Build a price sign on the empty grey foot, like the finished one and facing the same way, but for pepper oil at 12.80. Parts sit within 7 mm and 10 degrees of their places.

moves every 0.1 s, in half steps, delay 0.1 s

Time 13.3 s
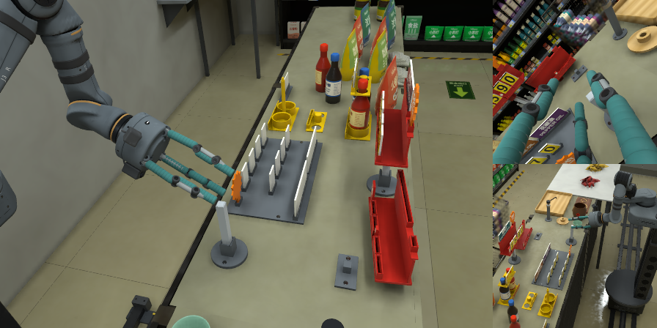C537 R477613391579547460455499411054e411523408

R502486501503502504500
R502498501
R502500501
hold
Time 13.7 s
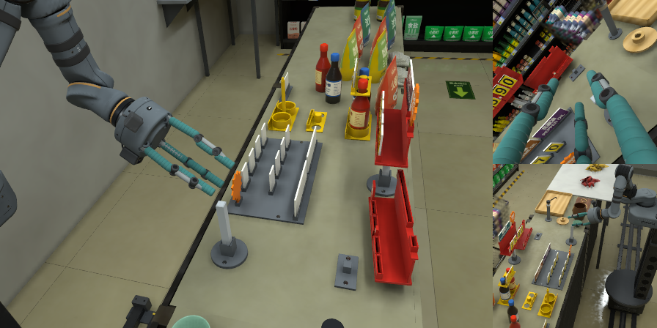C537 R478612391578548460455500411054e411521405

hold
B500504500
B500513500
B500525500
B500536500
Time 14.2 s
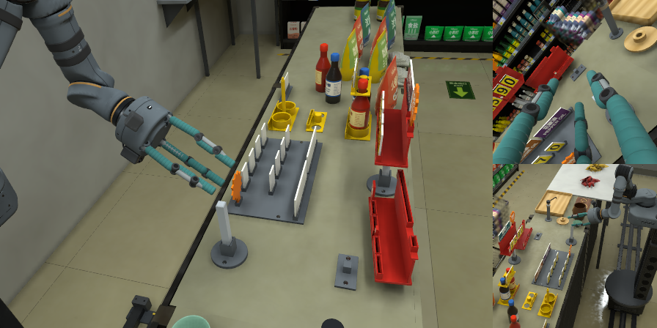C537 R479612395579548461455500411054e412521410

B500545500
B499553501
B499559501
B500564500
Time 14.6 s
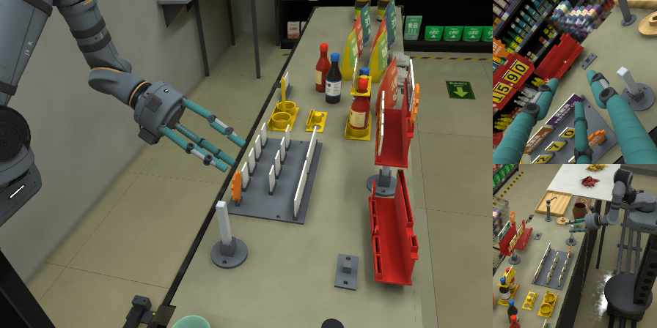C537 R484612414579548461455500410054e419521432

B500566500
B499567500
B499567500
B500563500
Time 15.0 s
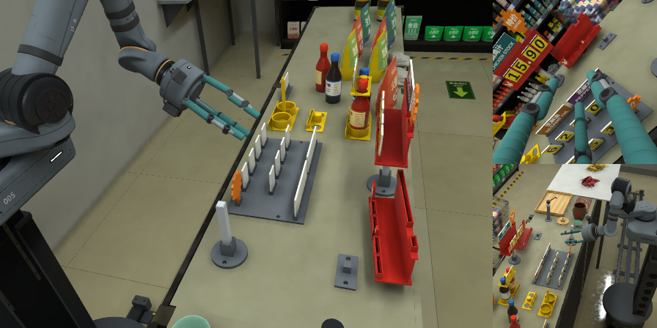C537 R493612442579547461455500411054e427521459

B500558501
B499551501
B500543500
B500534500
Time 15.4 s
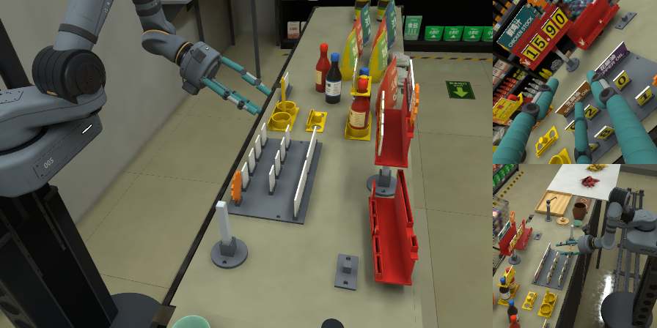C537 R499612465579547460455499411054e433521481

B499524500
B500513500
hold
hold
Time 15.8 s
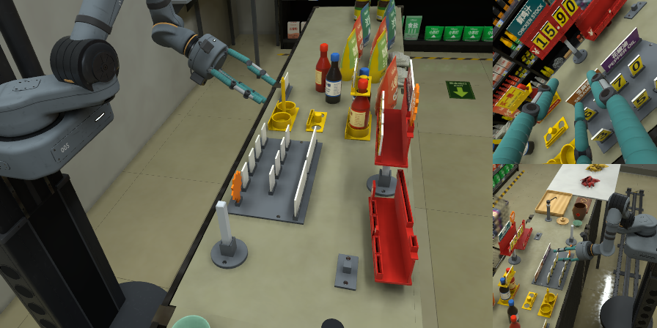C537 R502612474579547460455499411054e435521488

hold
hold
hold
hold
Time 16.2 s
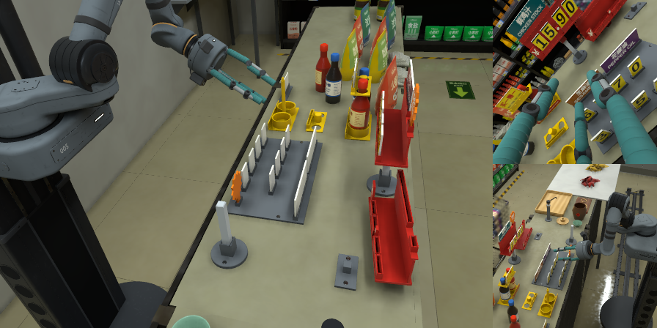C537 R502612473579547461455500410054e435521487

hold
R494498466504514502497
R488496432506528501500
R489494415508534502500
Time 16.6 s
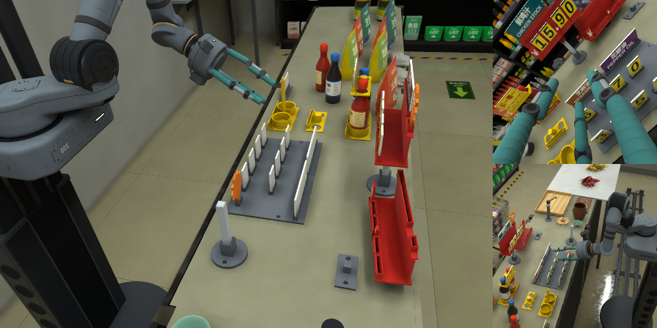C537 R501612467574549454447501415051e436520485

R493494412509536500500
R498496411507538499500
R503498410507538499500
R511500408508536497500
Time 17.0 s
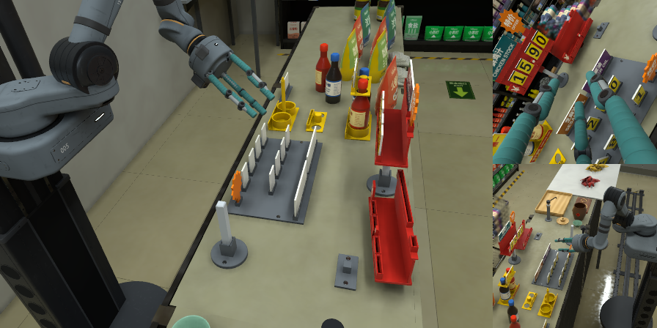C537 R500611450562552441428506430051e442518476

R516502406507536494500
R527504402508536493500
R537508403511532492500
R547510405513528491500
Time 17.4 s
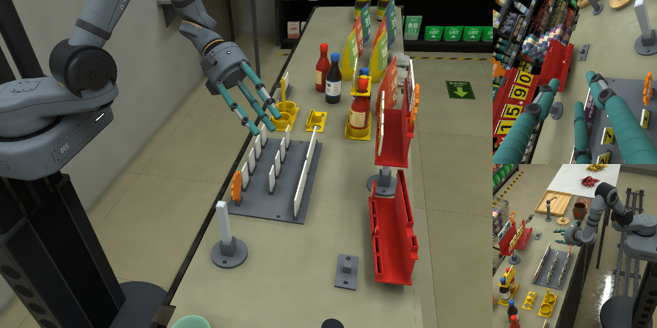C537 R506612427545554429412514455051e451519464

R555512411517524488500
R564514417522520486500
R569518424525516485500
R575520431529510485500
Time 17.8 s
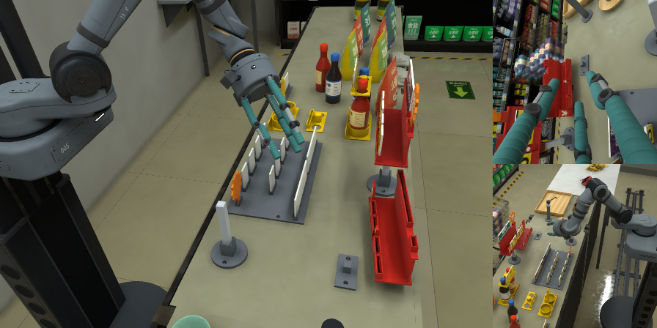C537 R519615408538561431407527474051e459522448

R577522441534506485500
R575522449535504486500
R574522460535502488500
R573522468536502488500
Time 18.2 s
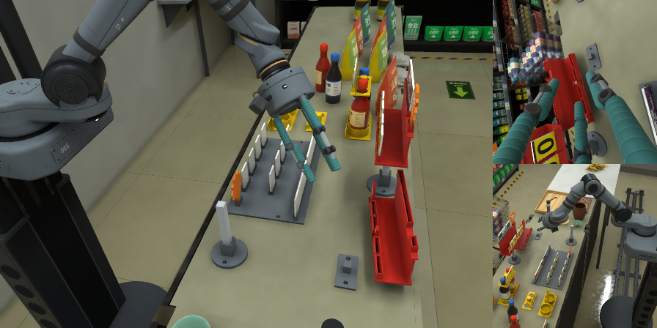C537 R535620396540573445409540487051e464525432

R570522473538500489500
R567520476538500489500
R568520479537500491500
R568520483537500491500
